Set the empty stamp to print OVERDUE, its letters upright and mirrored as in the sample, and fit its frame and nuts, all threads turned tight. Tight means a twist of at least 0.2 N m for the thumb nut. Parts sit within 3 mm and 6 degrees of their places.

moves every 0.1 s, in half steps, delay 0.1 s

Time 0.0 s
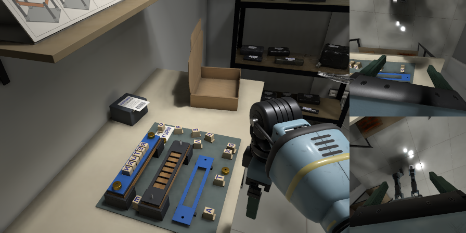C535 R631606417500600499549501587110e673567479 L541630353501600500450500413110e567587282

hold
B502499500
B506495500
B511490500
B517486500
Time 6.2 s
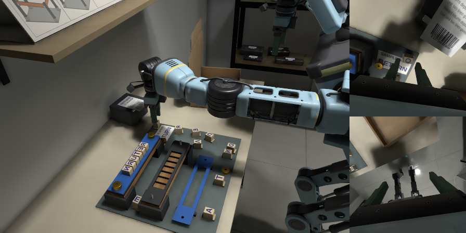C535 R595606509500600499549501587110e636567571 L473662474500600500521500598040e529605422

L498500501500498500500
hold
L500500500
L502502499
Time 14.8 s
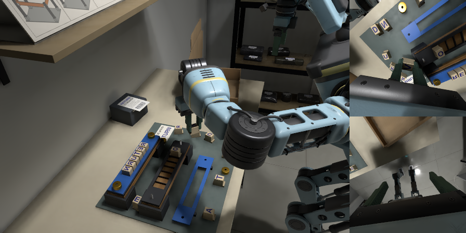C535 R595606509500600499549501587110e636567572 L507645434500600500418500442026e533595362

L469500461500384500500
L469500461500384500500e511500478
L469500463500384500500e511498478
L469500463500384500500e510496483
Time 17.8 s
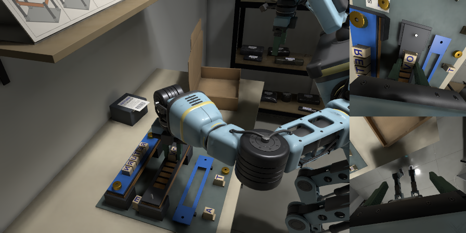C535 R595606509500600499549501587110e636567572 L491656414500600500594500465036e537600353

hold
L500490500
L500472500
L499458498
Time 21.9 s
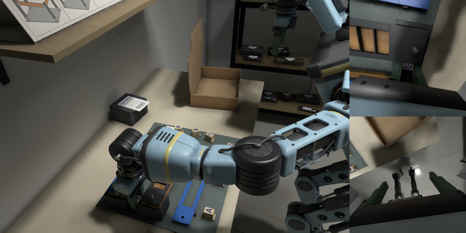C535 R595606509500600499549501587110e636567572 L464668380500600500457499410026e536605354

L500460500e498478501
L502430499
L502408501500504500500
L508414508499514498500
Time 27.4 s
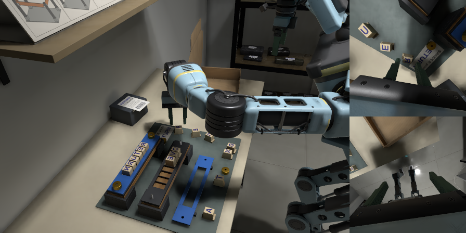C535 R595606509500600499549501587110e636567571 L495661464500600499400500499040e525601394

hold
hold
L501508498
L501518496
L501526496
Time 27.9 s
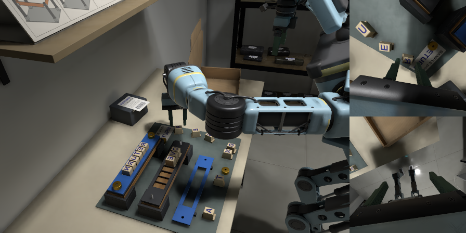C535 R595606509500600499549501587110e636567572 L495663464500600500400500498040e525602393

L499528498
L500520500
L500512500
hold
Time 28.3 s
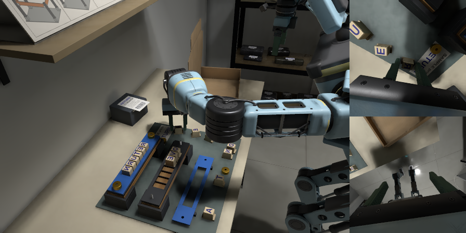C535 R595606509500600499549501587110e636567572 L495668464500600500400500498040e525604393

L500502500500500500482
hold
hold
hold
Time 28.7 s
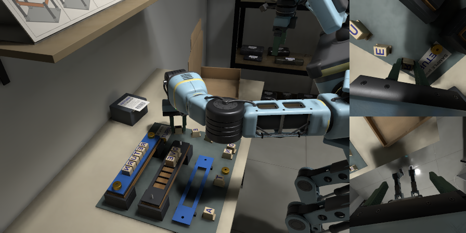C535 R595606509500600499549501587110e636567572 L495668464500600500400500498027e525604393

L500498500
L500482500
L501460496e500476494
L498430478500504500500e504460474
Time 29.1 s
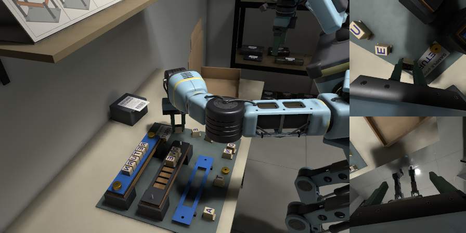C535 R595606509500600499549501587110e636567572 L495664463500600500400500498026e525602393

L494408454500508500500e507456455
L489412420500514500500e510462429
L486434392500518500500
L481466375499522498500
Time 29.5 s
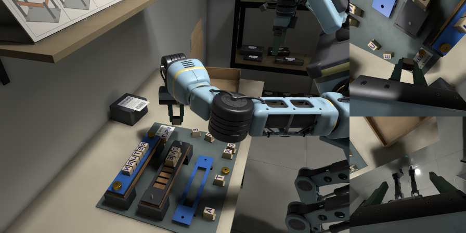C535 R595606509500600499549501587110e636567572 L493646447500600501400500508026e528594378

L480490369498524499500
L481500366498524501500
L482500368500522500500e540508411
L483502380500520500500e538506426
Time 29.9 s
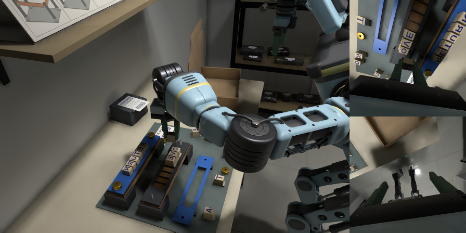C535 R595606509500600499549501587110e636567572 L489645421500600500403500524026e533596362

L485500405500518500500e531506446
L489500437498512501500
L496504468498506501500
L499518490
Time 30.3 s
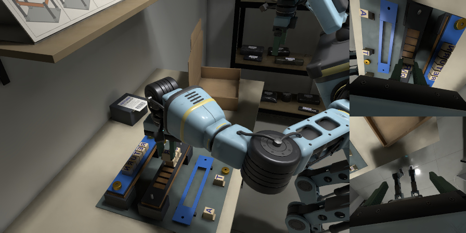C535 R595606509500600499549501587110e636567572 L486645402500600500406500535026e541598348

L499532498
L498534501
L498528501
L500516500
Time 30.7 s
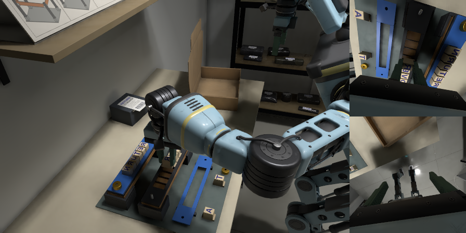C535 R595606509500600499549501587110e636567572 L486652402500600500406500535026e541600348

hold
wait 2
L501502502
L501504502
L501510502
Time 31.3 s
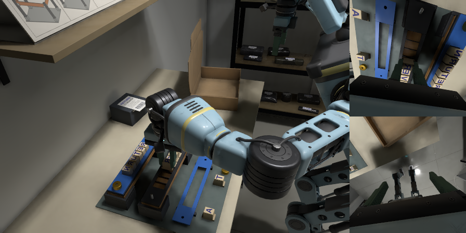C535 R595606509500600499549501587110e636567572 L486653402500600500406500535026e541600348

L500514500
L500514500
L500512500
hold
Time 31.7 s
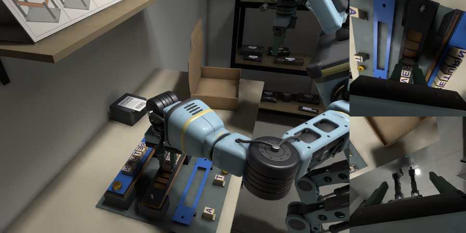C535 R595606509500600499549501587110e636567572 L486655402500600500406500535026e541601348

L500504500
hold
hold
L500504500500500500510
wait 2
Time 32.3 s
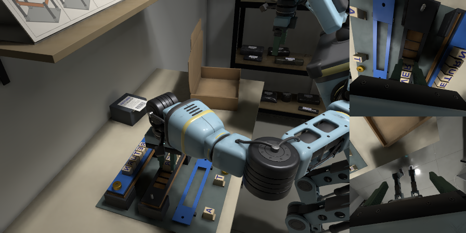C535 R595606509500600499549501587110e636567572 L486655402500600500406500535028e541601348

hold
L500488500
L500472500
L500464500
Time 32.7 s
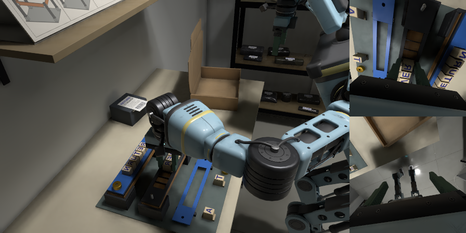C535 R595606509500600499549501587110e636567572 L486654402500600500406500535036e541600348

L502466501
L515476509500500500504
L532490520500502500500
Re500500500 L554498533500504500500e506492492
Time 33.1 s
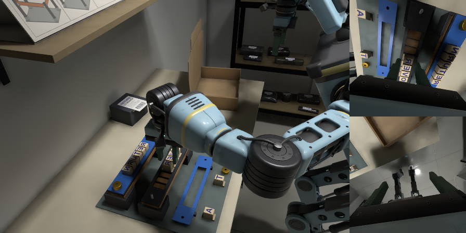C535 R595606509500600499549501587110e636567572 L489648404500600500406500535040e541599347

L578500545500506500500
L593500554500506500500
L598502557499506498500
L598502559499506498500
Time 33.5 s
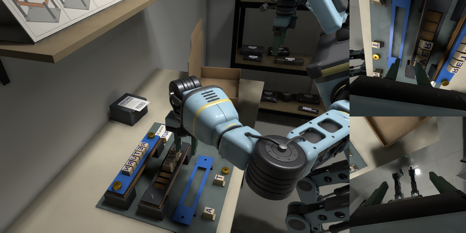C535 R595606509500600499549501587110e636567572 L506648414499600500408499539040e542598346

L599502561500508500500e489492520
L598506559500508500500e482488527
L598514557501506498500e479492537
L586532552501506498500
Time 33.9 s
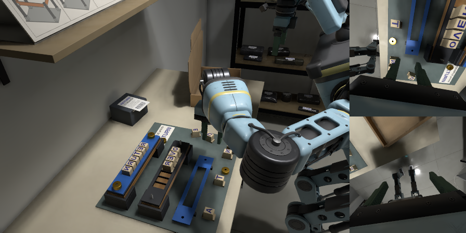C535 R595606509500600499549501587110e636567571 L528649427499600500410499544040e538597352

L569558542
L545560527499504498500
L522544513
L507524502
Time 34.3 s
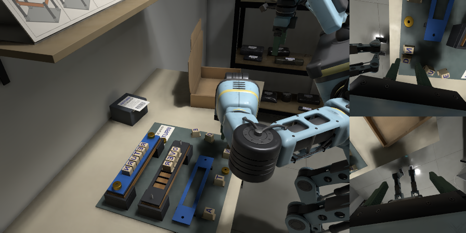C535 R595606509500600499549501587110e636567571 L541660435500600499412500547040e534600359

hold
hold
hold
L498508501500498500500
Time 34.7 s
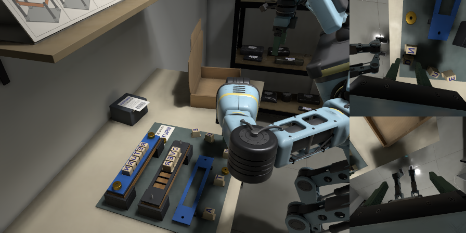C535 R595606509500600499549501587110e636567571 L541662435500600500412500547040e534601359

L500518500500496500500
L500524500
L500526500
L500522500
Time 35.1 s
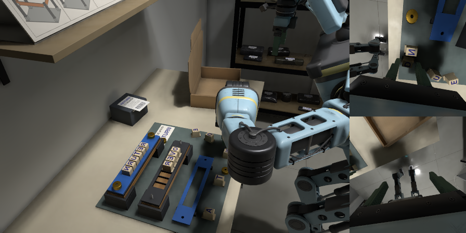C535 R595606509500600499549501587110e636567572 L541666435500600500411500546040e534603359

L500512500
L500506500
L500502500501500502482
hold
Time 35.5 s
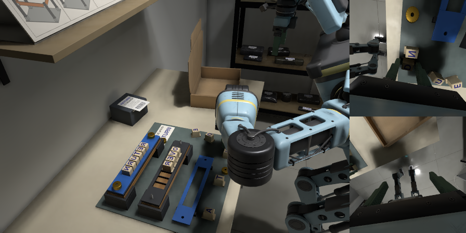C535 R595606509500600499549501587110e636567572 L541668435500600500411500546032e534604359

hold
hold
L500496500
L500482500
L500462500e501478498
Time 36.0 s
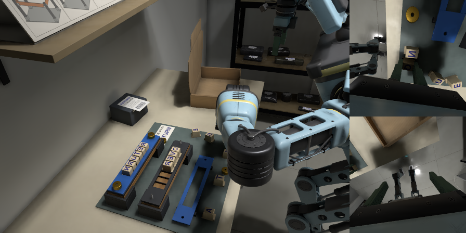C535 R595606509500600499549501587110e636567572 L541668435499600500411500546026e534604359

L500430500e503464495
L497408497e504462493
L484412488499498498500e511470487
L464436474e516480475
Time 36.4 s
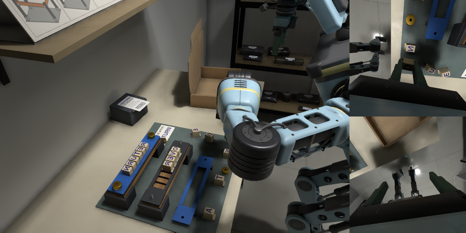C535 R595606509499600499549501587110e636567572 L541651434499600500411499546026e536596357

L432464456500496500500
L407488440500494500500
L395500431500494500500
L389500426500494500500
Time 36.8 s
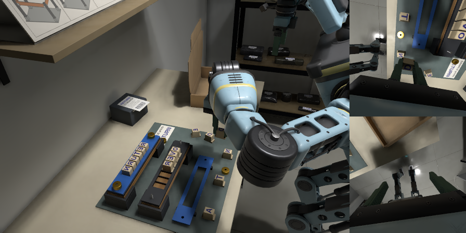C535 R595606509500600499549501587110e636567572 L524644424501600500409500542026e541597348

L387500426501494502500
L387502426499494502500e510502489
L390502428499494502500e502496499
L397500432499494502500
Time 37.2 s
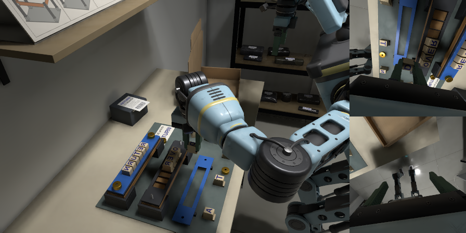C535 R595606509499600499549501587110e636567572 L500645407501600500408501538026e543598344

L420500449499496502500
L448502468499496502500
L473518484
L491532496
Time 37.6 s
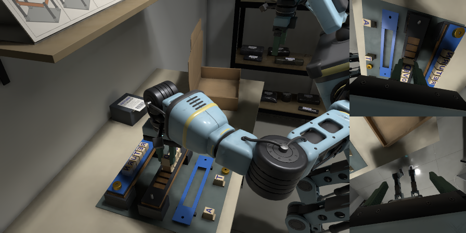C535 R595606509500600499549501587110e636567572 L485645397500600500406500535026e542599346

L498534501
L500528500
L500516500
hold
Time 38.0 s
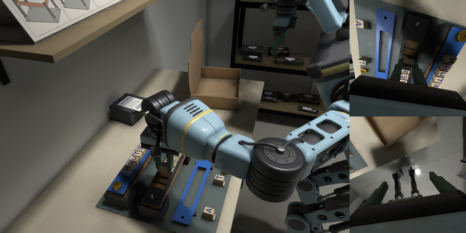C535 R595606509500600499549501587110e636567572 L484652397500600500406500535026e542600346

hold
hold
L501504502
L501508502
L501512502
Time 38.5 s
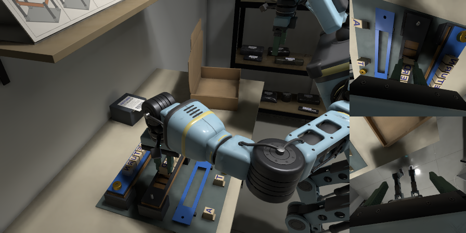C535 R595606509500600499549501587110e636567572 L484653397500600500406500535026e542601346

L501514502
L500514500
L500514500
hold
